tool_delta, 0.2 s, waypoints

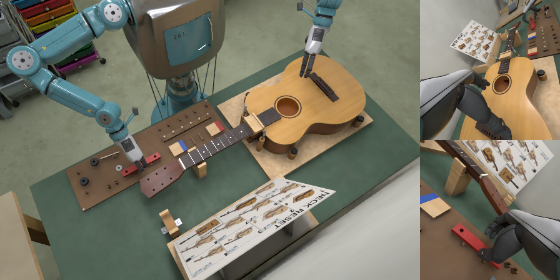R -258 1035 431, 0 100 0, 52 0 -85, 35, tips 15 22 124, 24 72 125, 6 72 125. L 352 860 752, 0 100 0, 23 0 97, 96, tips 15 12 123, 21 -106 124, 4 -106 125. Base. Camera 1089, 0 89 45, 100 0 0

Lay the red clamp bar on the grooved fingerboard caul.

R499500508500500500499t500500500i500500500m500500500 L500500500 B500500500
